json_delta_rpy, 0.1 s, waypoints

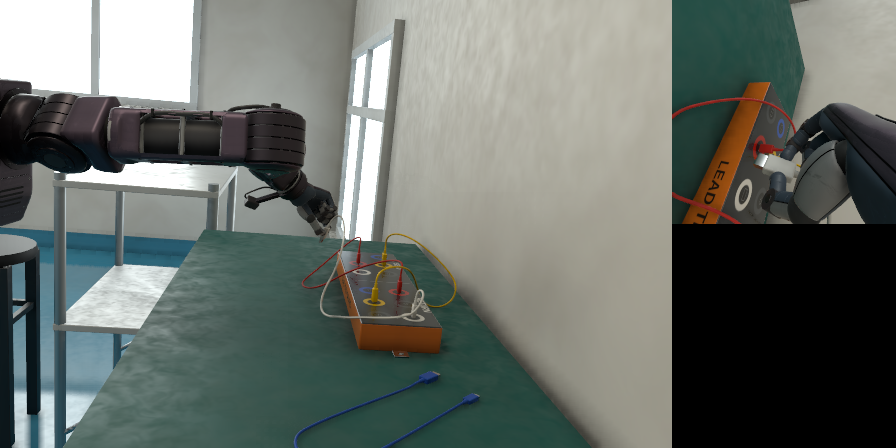R 398 -533 113, -12 -62 -77, 98 -18 0, 6, tips 15 26 90, 15 50 92, 5 38 52, -9 35 47, -18 36 42. Base. Camera -795 -643 376, 98 8 -20, 10 -99 9

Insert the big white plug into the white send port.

{"arm": {"position": {"x": -2.5, "y": -19.6, "z": -0.6}, "rotation": {"roll": -7.8, "pitch": 1.5, "yaw": 6.4}, "grip": 0.00, "thumb": {"thumb_x": 0.6, "thumb_y": 13.7, "thumb_z": -7.4}, "index": {"index_x": 3.1, "index_y": -14.8, "index_z": -9.2}, "middle": {"middle_x": 0.0, "middle_y": -0.5, "middle_z": 0.2}, "ring": {"ring_x": -0.2, "ring_y": 0.1, "ring_z": -0.2}, "little": {"little_x": 0.5, "little_y": -0.8, "little_z": -0.4}}, "base": {"forward": -0.4, "left": 0.3, "turn_left": 0.0}}
